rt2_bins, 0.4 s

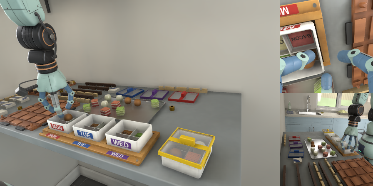R 262 239 913, 8 18 -98, 41 89 20, 41, tips 0 -28 147, 24 14 146, -24 14 147. Base. Camera 63 -368 1146, 66 67 -34, 68 -73 -11

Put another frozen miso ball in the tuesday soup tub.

0 131 127 128 128 128 128 183 128 128 128 128 128 128 128 128 128 128 128 128
